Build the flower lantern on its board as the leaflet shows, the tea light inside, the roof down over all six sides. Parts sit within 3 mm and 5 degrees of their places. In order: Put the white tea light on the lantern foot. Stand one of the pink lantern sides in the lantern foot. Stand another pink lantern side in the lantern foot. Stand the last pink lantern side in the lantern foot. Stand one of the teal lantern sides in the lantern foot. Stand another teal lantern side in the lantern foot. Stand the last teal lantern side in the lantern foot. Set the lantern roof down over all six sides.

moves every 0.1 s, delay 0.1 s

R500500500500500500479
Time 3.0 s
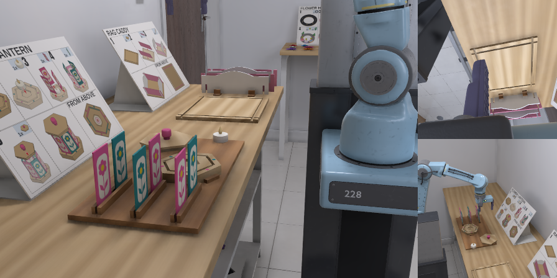C518 R496504510500600500403500525072e566434474

R502506499
R504515498
R508527496
R511538494
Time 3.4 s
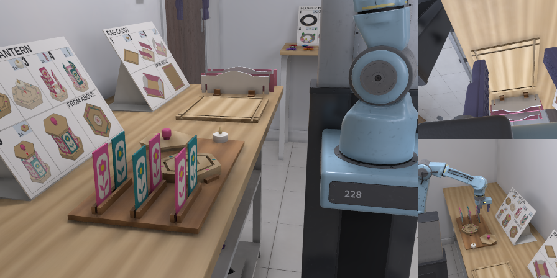C518 R497509510500600500403500525051e566434474

R513546492
R514549492
R514549493
R515550492500499501500
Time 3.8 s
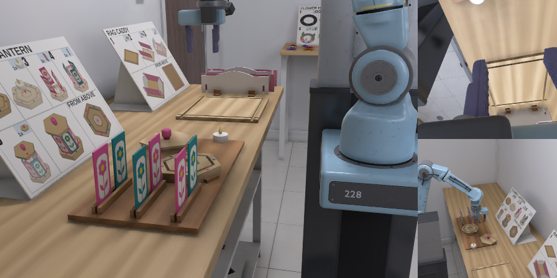C518 R503529507500600500403501525051e564435475

R514550492
R514550493
R512550494
R509548495
